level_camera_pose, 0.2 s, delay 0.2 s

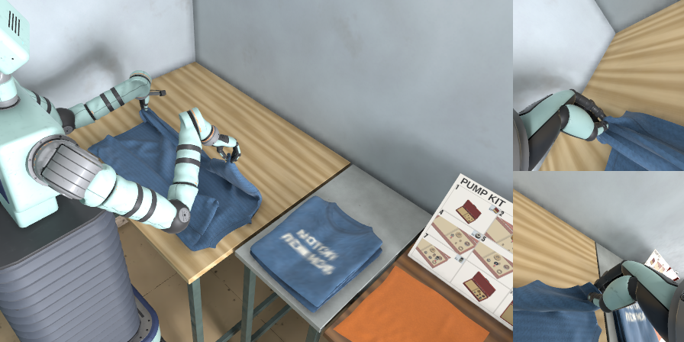R -42 1012 1104, 7 100 2, 98 -7 20, 1, tips 15 35 103, 17 49 105, 3 47 105. L -382 1098 1470, 0 100 0, 31 0 -95, 0, tips 15 -36 102, 18 -48 105, 3 -46 104. Base. Camera 1174, 3 69 72, 100 -5 0
R489753526507600502598493520001t500500500i500500500m500500500 L404774618500600500531500405000t500500500i500500500m500500500 B500500500

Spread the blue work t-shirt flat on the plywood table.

R481759517501600500600499506000t501514494i501487495m501496498 L401777614500600500535500406000t501487494i499512495m500504498
